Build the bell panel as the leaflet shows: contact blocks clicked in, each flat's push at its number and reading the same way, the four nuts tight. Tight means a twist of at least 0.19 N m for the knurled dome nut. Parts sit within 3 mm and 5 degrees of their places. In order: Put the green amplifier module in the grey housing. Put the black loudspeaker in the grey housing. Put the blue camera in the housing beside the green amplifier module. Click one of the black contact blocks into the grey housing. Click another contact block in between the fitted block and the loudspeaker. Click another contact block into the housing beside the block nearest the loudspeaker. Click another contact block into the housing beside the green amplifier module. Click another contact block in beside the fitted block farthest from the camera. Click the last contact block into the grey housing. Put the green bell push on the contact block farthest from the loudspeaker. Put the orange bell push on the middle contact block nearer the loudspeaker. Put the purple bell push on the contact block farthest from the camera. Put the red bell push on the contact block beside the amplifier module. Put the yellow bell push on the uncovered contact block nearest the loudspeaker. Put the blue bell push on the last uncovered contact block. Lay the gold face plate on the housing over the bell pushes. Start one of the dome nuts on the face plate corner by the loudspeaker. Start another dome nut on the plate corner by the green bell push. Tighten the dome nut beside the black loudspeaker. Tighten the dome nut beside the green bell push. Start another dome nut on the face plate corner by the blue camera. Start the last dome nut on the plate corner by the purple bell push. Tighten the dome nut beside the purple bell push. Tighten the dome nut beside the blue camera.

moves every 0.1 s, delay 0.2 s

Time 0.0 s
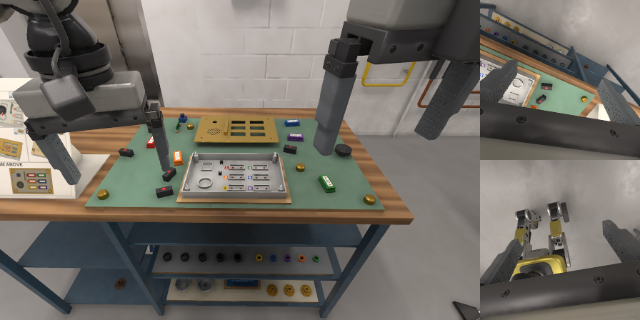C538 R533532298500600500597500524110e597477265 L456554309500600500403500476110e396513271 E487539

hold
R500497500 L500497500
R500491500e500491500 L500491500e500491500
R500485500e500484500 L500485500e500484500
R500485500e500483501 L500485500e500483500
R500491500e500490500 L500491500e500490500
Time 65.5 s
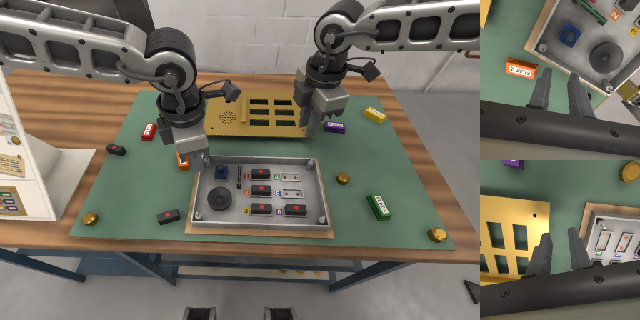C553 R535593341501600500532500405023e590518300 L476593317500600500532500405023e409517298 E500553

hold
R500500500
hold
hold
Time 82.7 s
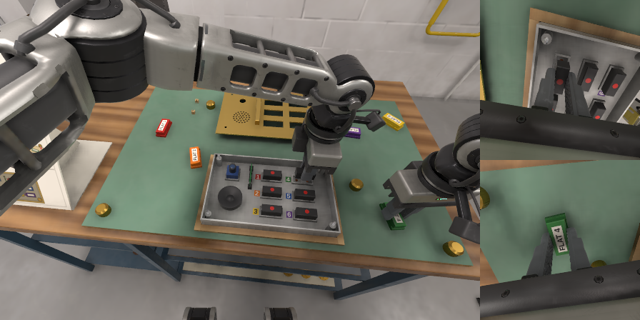C553 R574607297500600500400500493021e627528254 L532602317500600500492500400015e463528305 E500553

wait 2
L499501501
L499502501500499500500
L499504501
L500505500
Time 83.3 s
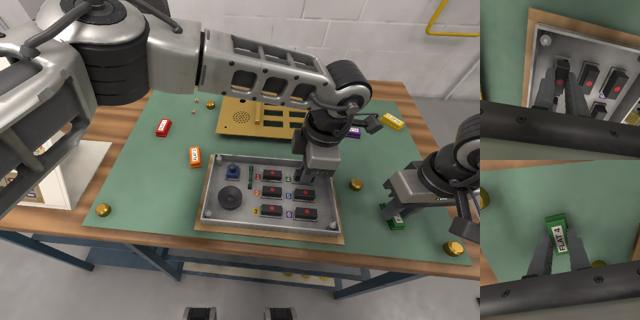C553 R574607297500600500400500493021e627528254 L532603317500600500492500400015e464529305 E500553

L500504500
L500504500
L500508500
L500512500
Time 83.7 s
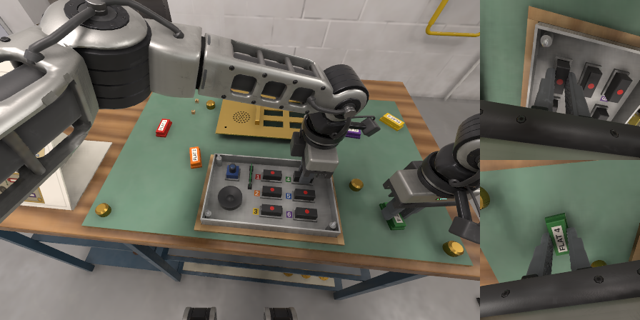C553 R574607297500600500400500493021e627528254 L532605317500600500493500400015e464530305 E500553

L500511500
hold
L499506500
L499502500
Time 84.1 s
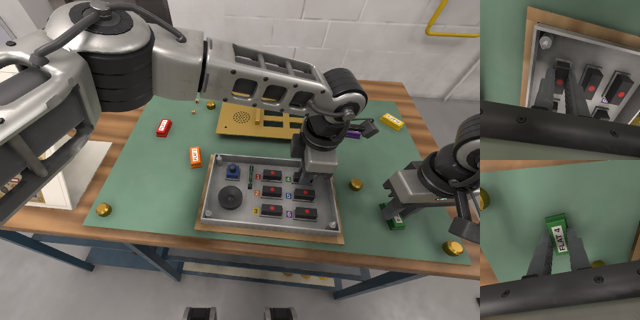C553 R575607297500600500400500493021e627528254 L532606318500600500493500400015e464531305 E500553

L499501500
hold
hold
L500501500500500500510
L500501500500500500508
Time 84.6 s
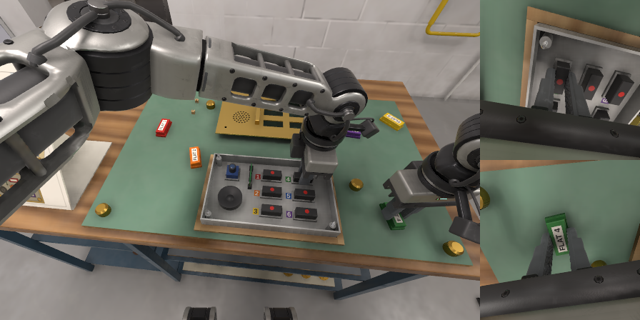C553 R574607297500600500400500493021e627528254 L532606317500600500493500400015e464531305 E500553

L500500500
hold
L500496500
L500491500
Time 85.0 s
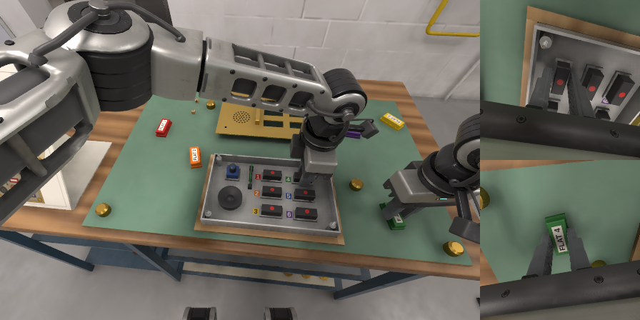C553 R575607297500600500400500493021e627528254 L532606317500600500493500400023e464531305 E500553

L499483500
L498474501500499500500
R500496500 L494474502500494500503
R500490500 L486482504500487500500
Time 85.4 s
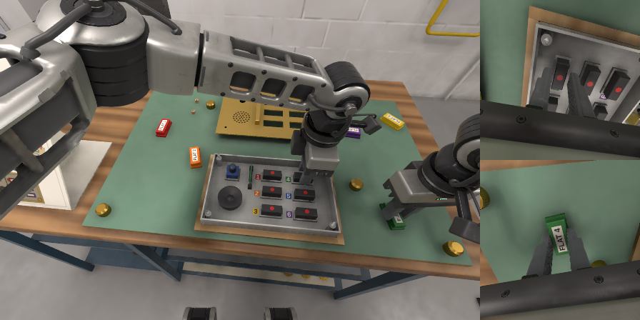C553 R574607297500600500400500493021e627528254 L532602317500600500493500400023e463529305 E500553

R498479500500498500500 L475491507500478500505
R495469502500495500500 L464496509500470500500
R488469506500488500500 L457499511499464500504
R478478511500479500500 L453500512499460500500
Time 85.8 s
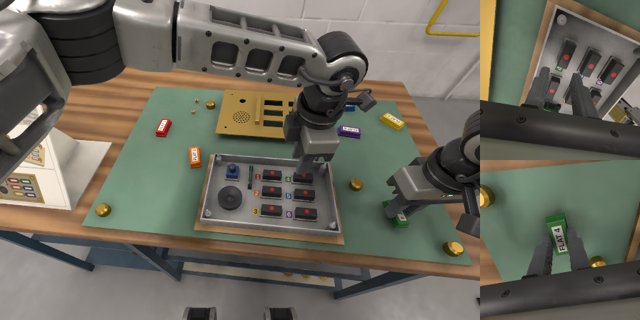C553 R574603297500600500400500492021e627527252 L526594319500600500511500401029e456523306 E500553

R468489517500469500500 L452501512500458500504
R459496521500461500500 L452501512500458500500
R454499523500456500500 L452500513500458500500e460490494
R452500523500455500500 L452500513499458501500
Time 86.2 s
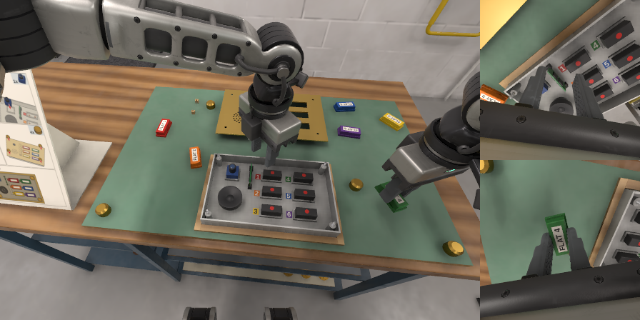C553 R566593301500600500407500463021e624523262 L506594323501600500563500423037e438521307 E500553

R454500523500456500500 L453500512499459501500
R456500522500457501500 L453501512500460500500
R462504519500463501500 L458504511500464500500
R471511514500472501500e473502524 L467508508500471500500
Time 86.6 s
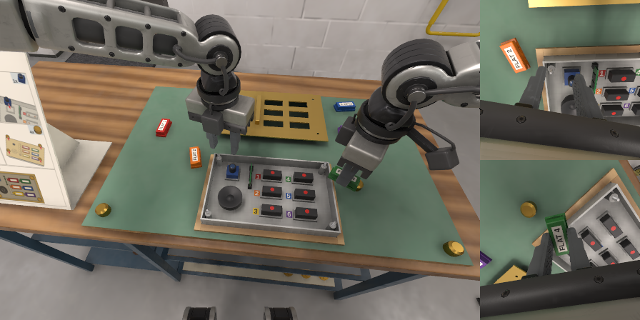C553 R546593311501600500448500414021e610519284 L486594328500600500596500474037e422517304 E500553

R482515509501482501500 L478512505500481501500
R492514505501491500500 L488512503500490501500
R498510501500497500500 L495508502500495501500
hold
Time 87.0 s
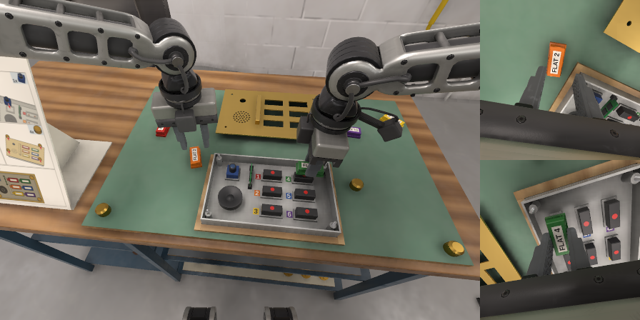C553 R533596317500600500489500401021e598520295 L472597331500600500599500516037e411518300 E500553

L500501500
hold
hold
R500501500 L500505500
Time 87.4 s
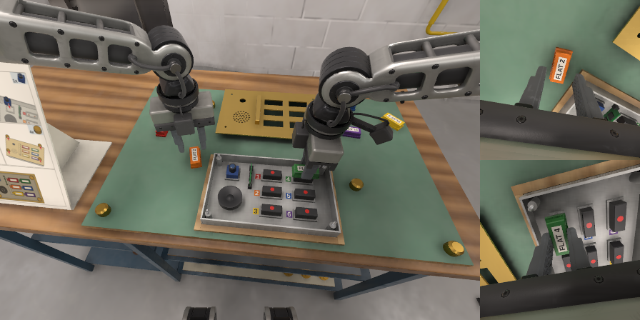C553 R532599317500600500492500400021e597522296 L470599332500600500598500521037e411519300 E500553

R500503500 L500510499
R500505500 L500514500
R500505500 L501515500
R500505500 L500514500
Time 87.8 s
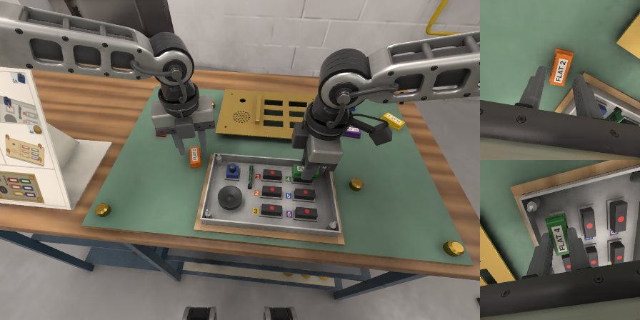C553 R532600317500600500492500400021e597522296 L470602332500600500598500521037e411520300 E500553

R500505500 L500510500500500499463
R500504500 L500505500
R500503501 L500502500500500500500
hold
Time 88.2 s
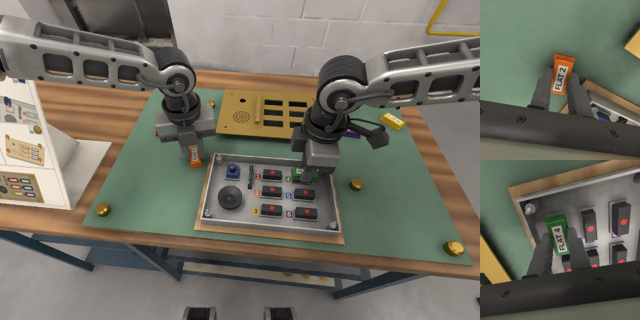C553 R532602317500600500492500400021e597523296 L470607332500600500598500521021e412523301 E500553

hold
R500501500500501500510
R500501500500501500508
R500500500
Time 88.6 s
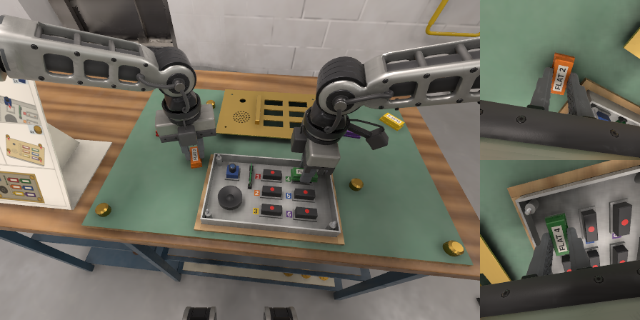C553 R532602317500600500492500400023e597523297 L470607332500600500598500521021e412524301 E500553

R500493500
R500486501 L500501500
R502481503500504500500 L500496500
R504480504500510500503 L500489500
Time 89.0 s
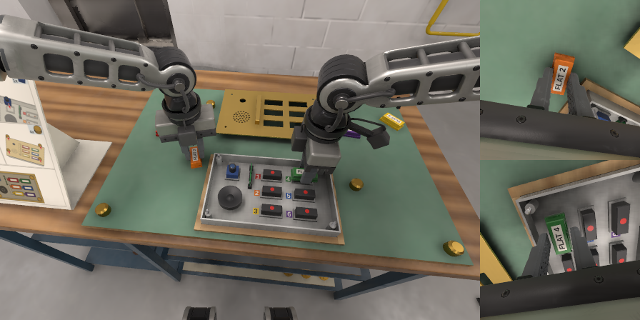C553 R532601317500600500491500400029e597523296 L470607332500600500598500521021e412523301 E500553

R508486508500520500500 L501476499500502500500
R512494511500530500504 L504468497500505500500
R516499515500538500500e506498495 L510471494500512500500e503483499
R517500517500543500503e505498495 L516481491500520500500e508487502
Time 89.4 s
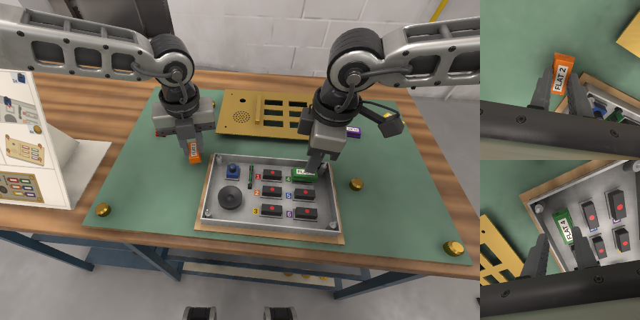C553 R534594320500600500470500405034e599520295 L471600332500600500598500519021e411521300 E500553

R518500518500545500500e506499495 L524490487500530500500
R518500518500546500500e506500495 L530497483500537500500
R518501518500546500500e503499497 L533500481500540500500
R518501518500545499500e504502497 L534501481500541500500
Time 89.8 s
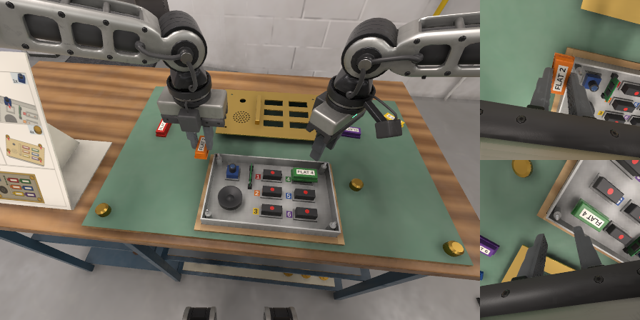C553 R542594327500600500419500441037e601520292 L479593327500600500599500484021e414516301 E500553

R518500518500545499500e504501497 L534500481500541500500
R518500518500545500500e502499498 L534500481500542500500
R518500518501545500500 L534500481500542500500
R518500518500545500500 L534500481500541500500
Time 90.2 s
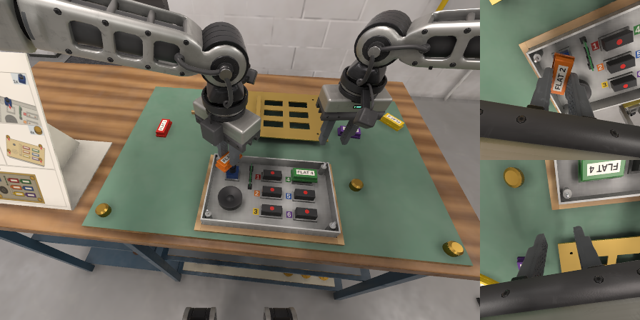C553 R549594335500600500400500504037e603520291 L493593319500600500572500430021e424517304 E500553

R518500517500545500500 L533500482500539500500
R518500517500545500500 L530502483499537500500
R518500518500546499500 L523507487499530500500
R517500518500546499500 L517512490500521499500
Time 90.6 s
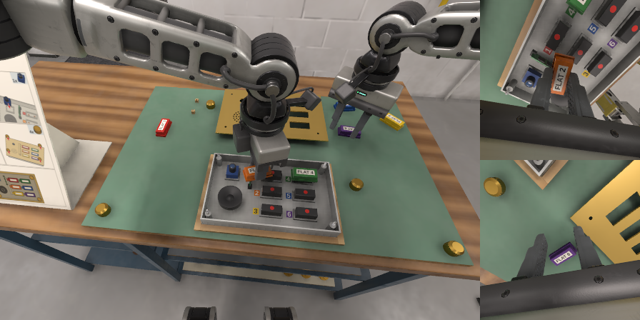C553 R557594342500600500424500565037e603520291 L508593312500600500520500402021e437518307 E500553

R517500518500544500500 L510513494500512499500
R517501517500542500500e496498503 L504511498
R515505514500537500500 L501506500500501500500
R511510511501529500500 L500502500
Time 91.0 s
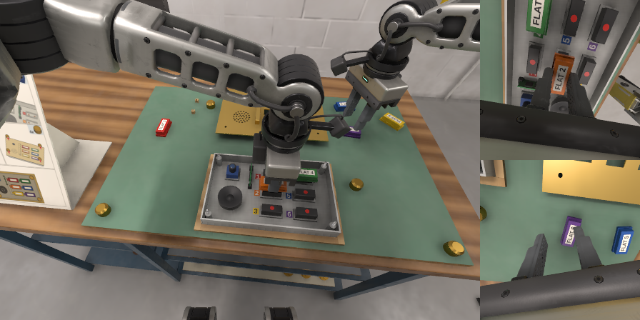C553 R564594350500600500481500598037e602521292 L514597308500600500492500400021e445522307 E500553

R507513507500518500500
R504511504500509499500
R501506501
hold
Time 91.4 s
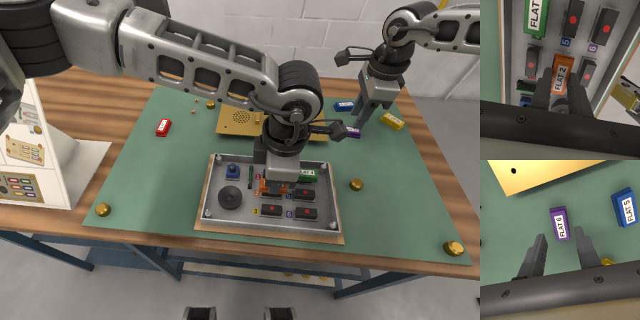C553 R568598355500600500518500598037e601522293 L514599308500600500492500400021e445523307 E500553

R500500500
hold
R500501500
R500505500 L499502500
R500510500 L499503500
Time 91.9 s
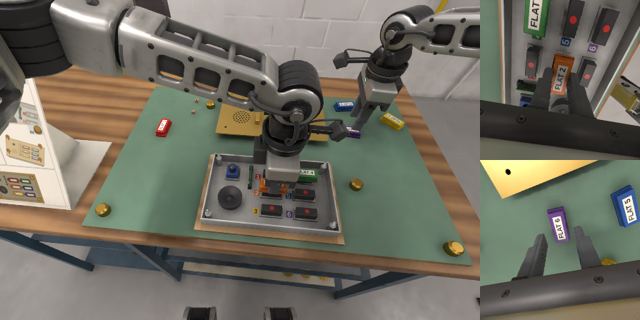C553 R568599355500600500519500598037e600523294 L514598308500600500492500400021e445523307 E500553

R500514500 L500505500
R500515500 L500505500
R500514500 L500505500
R500510500500500500463 L500505500
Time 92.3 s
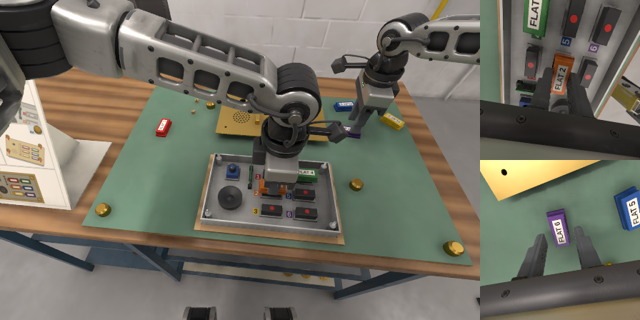C553 R568603355500600500519500598037e600525294 L514600308500600500492500400021e445523307 E500553

R500506500 L500505500
L500504500
hold
hold
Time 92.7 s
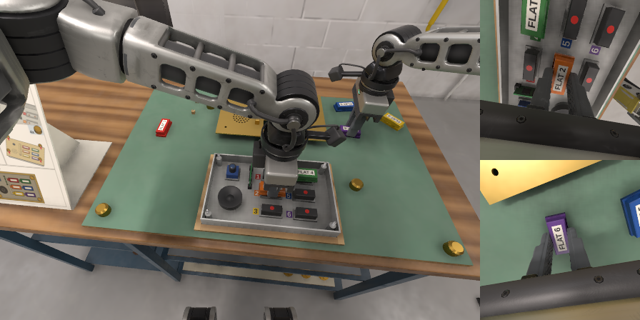C553 R568607355500600500519500598021e599527295 L514602308500600500492500400021e445524308 E500553

L500500500
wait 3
L500500501500500500510
L500500501500500500508
hold
hold
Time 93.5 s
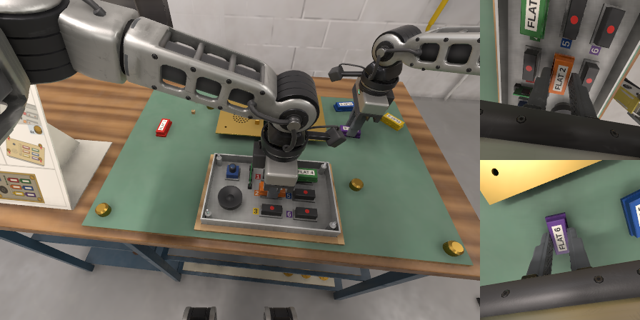C553 R568607355500600500519500598021e599527295 L514602308500600500492500400030e445524308 E500553

R500500500
R500494500
R499484499 L500498500
R498472498500498500500 L500493499
R497468495500493500500 L498488500500499500500
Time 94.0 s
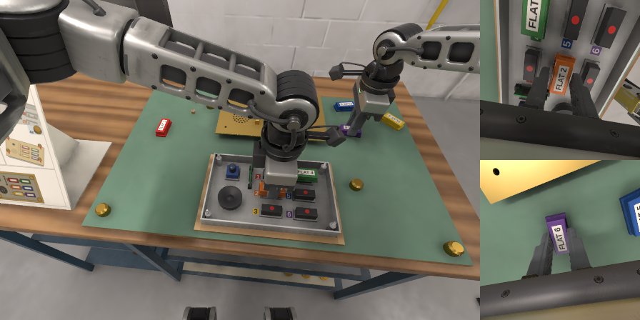C553 R568605355501600500519500598021e599526294 L514602308500600500492500400029e445524307 E500553

R494474490500484500500 L494482504500496500500
R489484485500475500500 L488482510500492500503
R485493479499466500500 L477489517500485500500
R483498476499460500500 L467496524500479500500
